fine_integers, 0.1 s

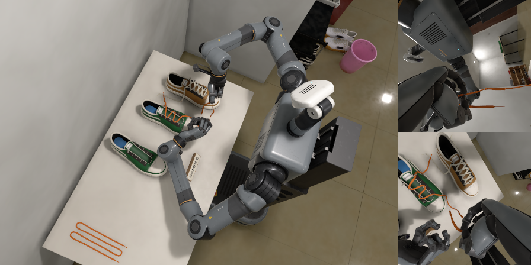R 368 -71 262, -26 74 -62, 2 -64 -77, 0, tips 17 39 107, 24 51 109, 6 45 64, -14 43 56. L 385 -20 200, 12 -99 -7, 85 14 -50, 3, tips 17 -32 107, 25 -60 109, 6 -44 75, -13 -40 66. Base. Camera 324 526 1452, 3 -35 -93, -92 -38 11
36753,-7117,26193,-22527,-1667,2921,0,1716,3889,10746,2423,5052,10910,560,4486,6364,-1359,4315,5613,38466,-2000,20019,8350,16716,-14606,320,1742,-3244,10721,2518,-6041,10853,560,-4388,7487,-1313,-4049,6639,0,0,0

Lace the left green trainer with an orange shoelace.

36742,-7113,26193,-22524,-1665,2927,0,1800,4513,10414,2324,4385,10467,560,4495,6365,-1339,4267,5632,38470,-2005,20020,8347,16711,-14609,328,1751,-3250,10721,2524,-6028,10846,560,-4389,7498,-1334,-4049,6562,-13,0,0
